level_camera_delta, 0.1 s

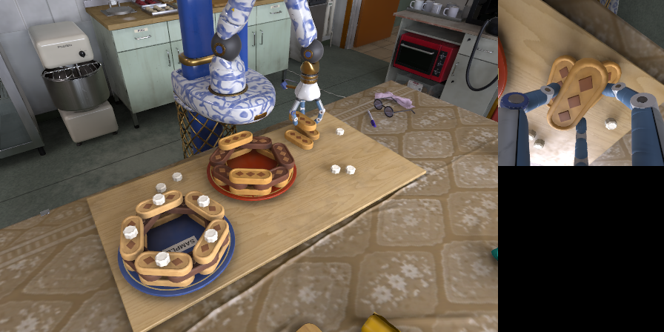R 205 616 1064, 0 100 0, 84 0 55, 68, tips 0 -43 146, 36 21 146, -36 21 146. Base. Camera 706, 0 62 78, 100 1 0

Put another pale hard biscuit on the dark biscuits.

R467483464500490501485t500507499i494495499m506495499 B500500500
